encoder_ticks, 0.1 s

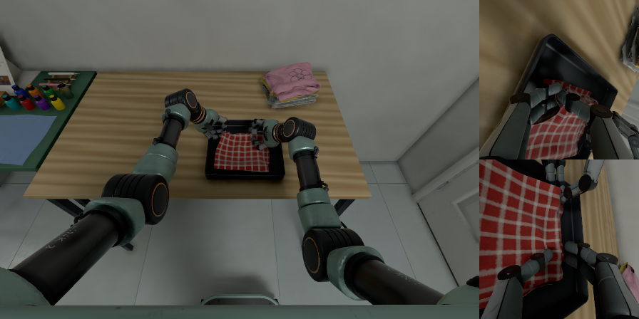R joints 26 -10 72 21 -60 -14, 685 -53 854, 57 47 -68, 77 0 64, 18, tips 0 -18 146, 12 17 147, -12 17 147. L joints 46 -7 44 20 -69 117, 708 64 843, 31 -43 -85, 37 -77 53, 0, tips 0 5 143, 12 -5 145, -12 -6 145. Torso joints 726. Base. Head 0 54. Camera 128 0 1478, 58 0 -81, 0 -100 0
2338,1938,2863,2292,1366,1892,18,0,-18,146,12,17,147,-12,17,147,2569,1965,2544,2281,1260,3384,0,0,5,143,12,-5,145,-12,-6,145,726,0,0,2048,2047,2666

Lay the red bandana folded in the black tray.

2344,1938,2861,2285,1362,1894,25,0,-22,146,12,21,147,-12,21,147,2569,1965,2544,2281,1260,3384,0,0,-14,131,12,12,137,-12,11,136,726,0,0,2048,2047,2665
